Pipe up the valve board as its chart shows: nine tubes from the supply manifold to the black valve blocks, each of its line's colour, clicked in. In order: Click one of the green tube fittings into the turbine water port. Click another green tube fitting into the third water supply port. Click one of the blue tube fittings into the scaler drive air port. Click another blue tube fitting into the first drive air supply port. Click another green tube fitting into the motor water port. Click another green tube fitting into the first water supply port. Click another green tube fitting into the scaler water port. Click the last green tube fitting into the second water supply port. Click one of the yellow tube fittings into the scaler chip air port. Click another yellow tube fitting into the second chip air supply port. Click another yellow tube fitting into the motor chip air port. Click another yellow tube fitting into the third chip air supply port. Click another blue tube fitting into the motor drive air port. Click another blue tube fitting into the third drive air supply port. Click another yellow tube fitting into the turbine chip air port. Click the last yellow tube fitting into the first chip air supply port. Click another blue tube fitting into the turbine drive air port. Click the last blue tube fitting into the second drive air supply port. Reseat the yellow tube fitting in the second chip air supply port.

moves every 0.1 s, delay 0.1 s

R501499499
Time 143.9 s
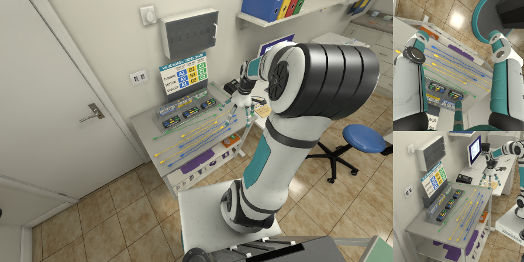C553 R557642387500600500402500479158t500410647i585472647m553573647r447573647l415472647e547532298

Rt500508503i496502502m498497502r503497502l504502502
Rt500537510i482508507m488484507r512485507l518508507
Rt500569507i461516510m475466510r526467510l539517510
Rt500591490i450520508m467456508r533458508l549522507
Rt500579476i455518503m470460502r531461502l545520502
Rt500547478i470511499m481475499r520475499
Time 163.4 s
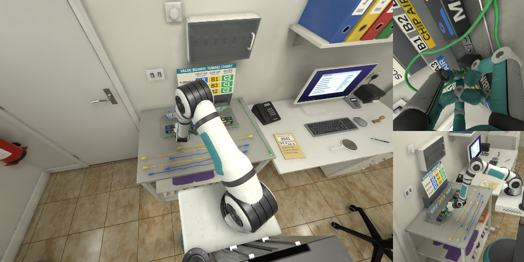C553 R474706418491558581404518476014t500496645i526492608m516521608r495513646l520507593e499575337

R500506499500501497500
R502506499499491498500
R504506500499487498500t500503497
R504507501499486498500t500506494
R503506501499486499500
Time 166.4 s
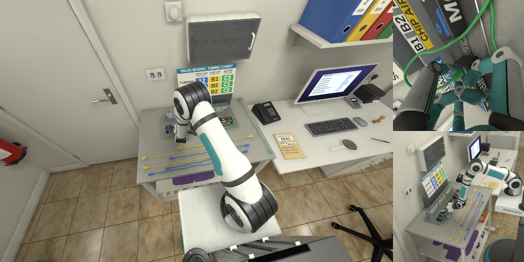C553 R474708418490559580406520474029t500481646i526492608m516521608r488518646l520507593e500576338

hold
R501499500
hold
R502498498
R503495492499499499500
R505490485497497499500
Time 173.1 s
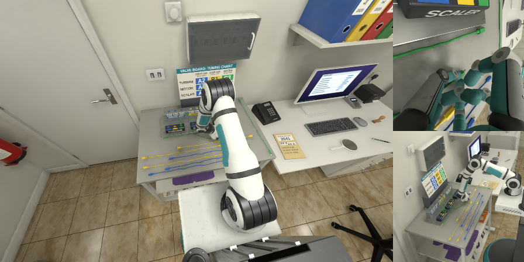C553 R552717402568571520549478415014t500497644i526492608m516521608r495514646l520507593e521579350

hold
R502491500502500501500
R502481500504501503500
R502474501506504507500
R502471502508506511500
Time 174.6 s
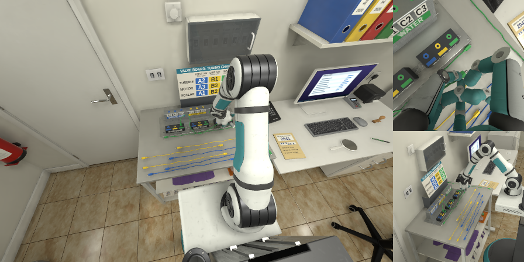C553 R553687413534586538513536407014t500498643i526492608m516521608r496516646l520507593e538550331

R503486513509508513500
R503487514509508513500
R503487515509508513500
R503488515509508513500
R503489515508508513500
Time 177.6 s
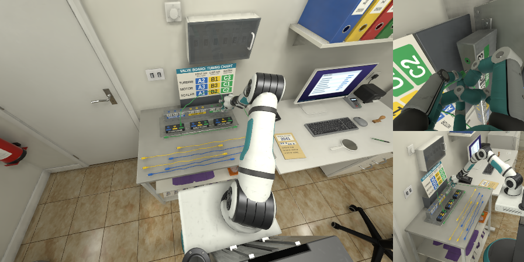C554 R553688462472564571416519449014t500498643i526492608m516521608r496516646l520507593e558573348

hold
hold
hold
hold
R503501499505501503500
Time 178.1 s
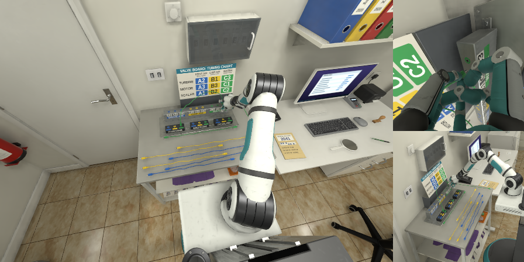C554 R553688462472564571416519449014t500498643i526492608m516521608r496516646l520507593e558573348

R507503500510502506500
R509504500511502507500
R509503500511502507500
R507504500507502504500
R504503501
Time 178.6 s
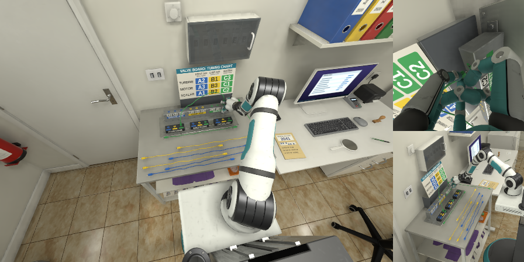C554 R557690463468549581413518455014t500498643i526492608m516521608r496516646l520507593e562578350

R502502501
R501502499
R500503499
R500504499
hold
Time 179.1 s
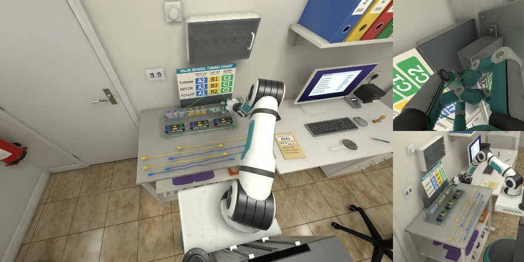C554 R558692463468548582412518455014t500498643i526492608m516521608r496516646l520507593e563581351

R500501499
hold
hold
hold
hold
R499502498501504500500
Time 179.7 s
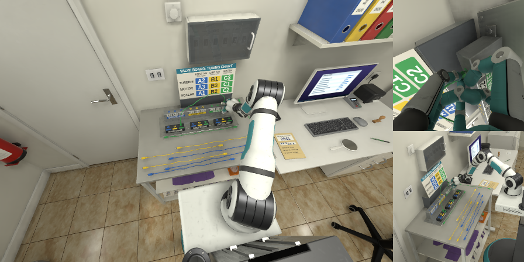C553 R558692463468548582412518455014t500498643i526492608m516521608r496516646l520507593e563582351

R498504498501509499500
R497505497500510498500
R496507497500509497500
R498507498500501497500
R501507499500491498500
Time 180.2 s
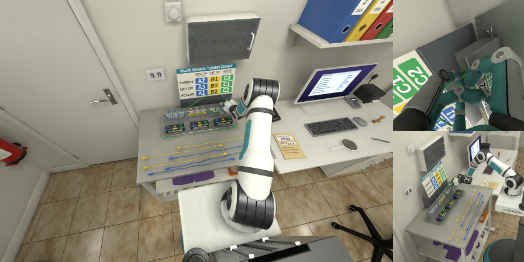C553 R557694463480547586408521468014t500498643i526492608m516521608r495515646l520507593e559580352

R503506500500487498500
R502506500499486498500
R502506500499486499500
R501507500499488499500
R500507499500498499500
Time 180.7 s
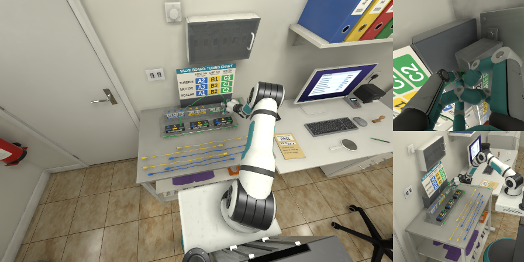C553 R558694464461547579420524446014t500497644i526492608m516521608r492514646l520507593e565586353

R497506498500508499500
R495505497499512499500
R496503497499513499500
R497503497
R499503498499503499500t500498500
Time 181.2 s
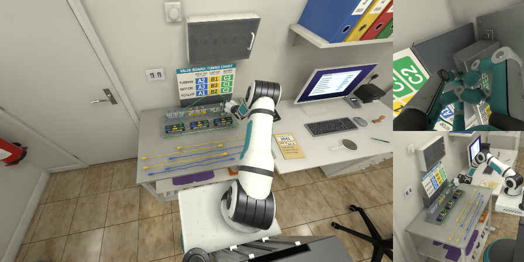C553 R557695463475547585412525460014t500497644i526492608m516521608r492513645l520507593e561583353

Rt500499498
R500503498t500501496
Rt500506494
R502500499500500501500t500512491
R503498499499500503500t500519486
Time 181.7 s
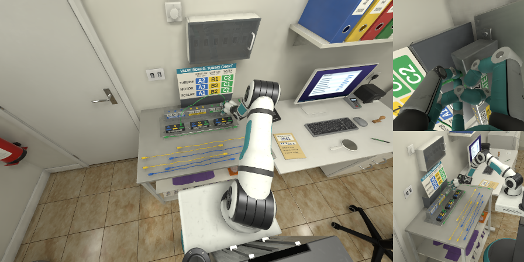C553 R557696463476548584412525460016t500492644i526492608m516521608r491510644l520507593e560583353

R503496500499501503500
R503495500499501502500
R502495499499500502500t500503500
R502496499500500501500t500506499
Rt500509497
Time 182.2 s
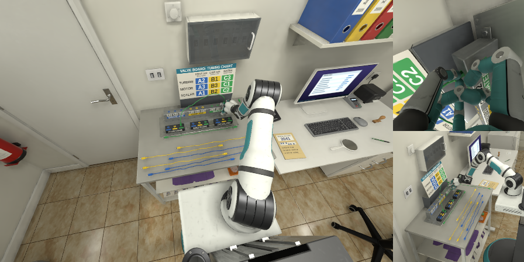C554 R557695463474548584411521460015t500495645i526492608m516521608r493512645l520507593e561582352

Rt500513493
Rt500516489
Rt500502499r499500498
Rt500484503r494507500
hold
Rt500484503r493506499
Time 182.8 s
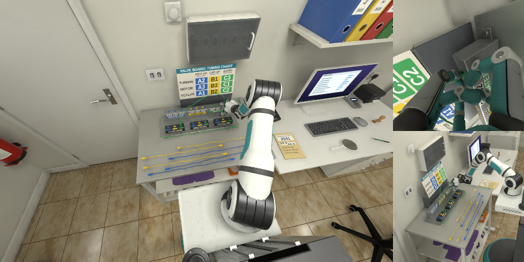C554 R557695463474548584411521460021t500490646i526492608m516521608r491516645l520507593e561582352

Rt500489501r497502500
Rt500498499r500499501
Rt500503498r501497502
Rt500506498
hold
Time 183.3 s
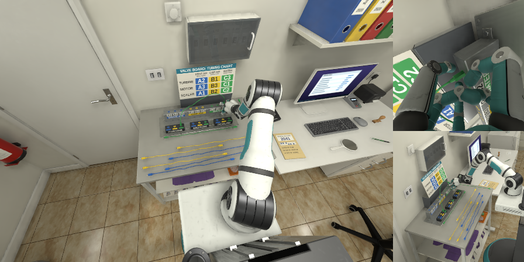C554 R557695463474548584411521460030t500480647i526492608m516521608r488519646l520507593e561582352

Rt500502499
Rr500499500
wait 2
R502493493499500499500
R504487486498500498500
R507481479497498494500
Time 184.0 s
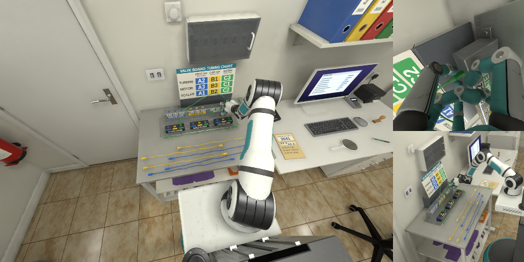C554 R557694462474549583411521460027t500483646i526492608m516521608r488517647l520507593e561580351

R508480474495495489500
R508481472494493486500
R508485472493493485500
R507488472492493484500
R506491473493493484500
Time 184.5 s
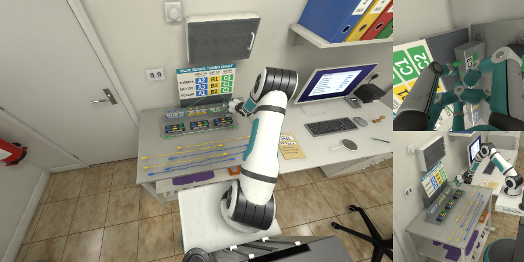C553 R562685449478560577420535450027t500483646i526492608m516521608r488517647l520507593e561565342

R505495474493493485500
R505497475492492485500
R504498476492492485500
R503500477493492485500
R503501478493492486500
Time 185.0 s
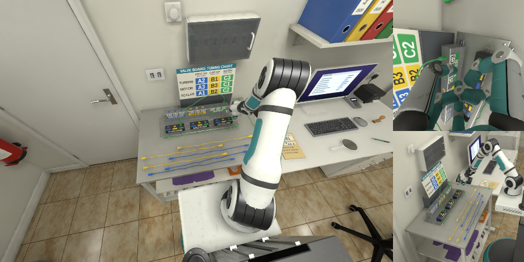C553 R566683434489575565441548435027t500483646i526492608m516521608r488517647l520507593e558554334

R502502478493492486500
R502503479493492485500
R502505479492492486500
R502505479492492486500
R501505479493492486500
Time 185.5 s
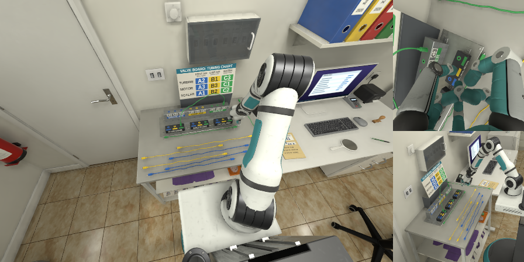C553 R568684423501584554466551421027t500483646i526492608m516521608r488517647l520507593e555550330

R501505480493492486500
R501506480493492486500
R501506480492491486500
R502506480492491486500
R501506481493492486500
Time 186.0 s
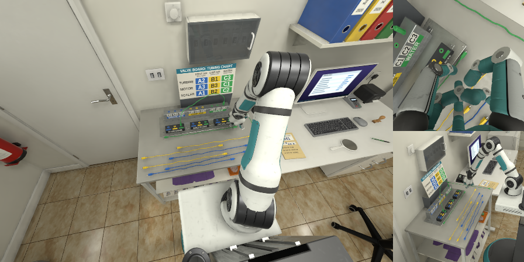C553 R569688412517588544494545411027t500483646i526492608m516521608r488517647l520507593e551548328

R501506481493492486500
R501506481492491486500
R502506480492491487500
R502506481492491487500
R502507480492491486500
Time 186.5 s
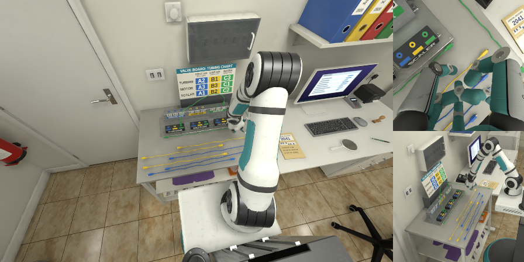C553 R570691402534587536520531407027t500483646i526492608m516521608r488517647l520507593e547548329

R502507480492491486500
R503507480492492487500
R503509480492492487500
R503510480491491487500
R504511480491491487500
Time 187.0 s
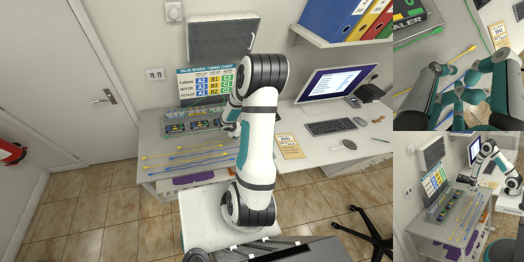C553 R572696390552580530543506410027t500483646i526492608m516521608r488517647l520507593e541552333

R506513480491492487500
R508517482491493488500
R510519485491494489500
R510517491494497492500
R509514496497500496500
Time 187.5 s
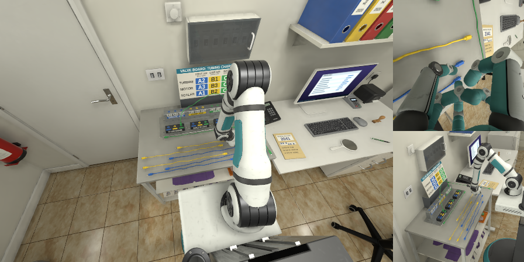C553 R577705381565571525553480418027t500483646i526492608m516521608r488517647l520507593e538562342

R506508499
R503502499
hold
hold
R508506502
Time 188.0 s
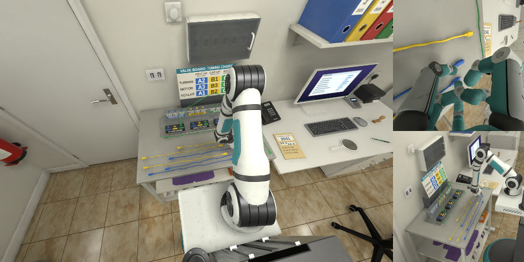C553 R579708380567570524552478418027t500483646i526492608m516521608r488517647l520507593e539564344

R516513505
R519515505
R518514504500499500500
R515511504
R511508503
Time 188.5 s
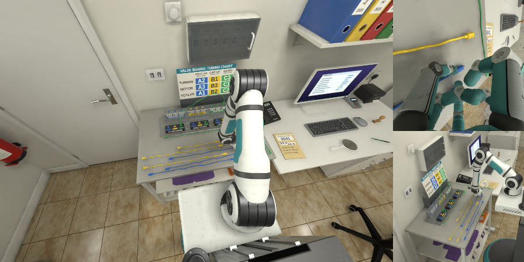C553 R587715383567570524553477418027t500483646i526492608m516521608r488517647l520507593e545571348

R507505502
R505503500
R503501500
hold
hold
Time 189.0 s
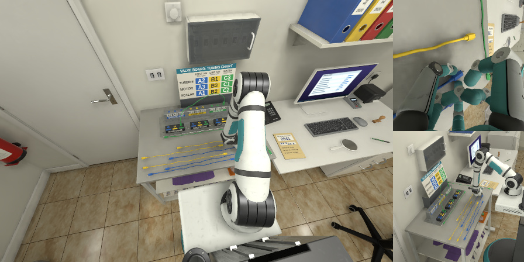C553 R590717384567570524553478418027t500483646i526492608m516521608r488517647l520507593e547573350

Rt500510499r505493500
Rt500513498r508489496
Rr508489495
Rt500508498r510487491
Rt500514493r510485489
Rt500520487
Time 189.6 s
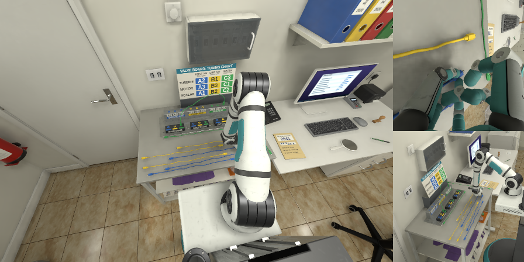C553 R590717384567570524553478418016t500492646i526492608m516521608r493511646l520507593e547573350

Rt500521485
hold
Rt500517487
Rt500515488
hold
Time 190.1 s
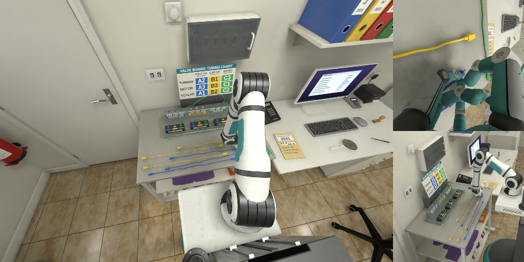C553 R590717384567570524553478418014t500497644i526492608m516521608r496515646l520507593e547573350

hold
R500491500502501502500
R499482501504503503500
R498477502506506506500
R496476504507509510500
R494478506508511511500
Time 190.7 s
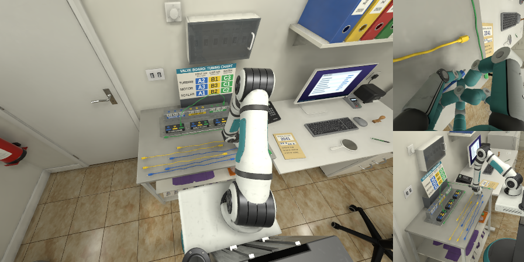C553 R589711385564573525550485415014t500497644i526492608m516521608r496515646l520507593e548566345

R493481507508511512500
R491484508508511512500
R491486509509511512500
R490489510508510512500
R490491509508510513500
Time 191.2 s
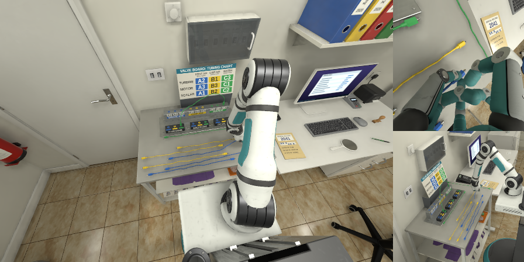C553 R583701390550583525529511405014t500497644i526492608m516521608r496515646l520507593e549554335

R490491509508510513500
R490492509507510513500
R490494510507510513500
R490495509507510513500
R490495509507510513500
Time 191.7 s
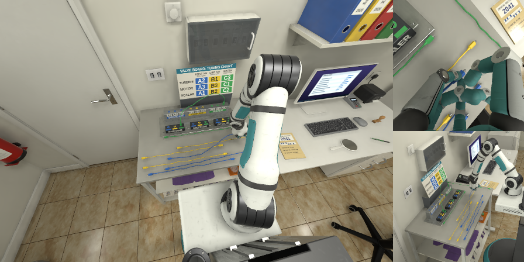C553 R577697396534590529506528404014t500497644i526492608m516521608r496515646l520507593e550550331

R490495509507510513500
R490496508507510514500
R489497508507510514500
R489497509506510513500
R489497509506510513500
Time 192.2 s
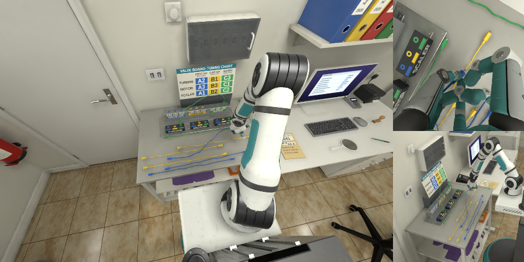C553 R570696401517592535478538410014t500497644i526492608m516521608r497515646l520507593e552549330

R489497509507511513500
R489497509507511514500
R489497509507510514500
R488497509506510513500
R488497509506510513500
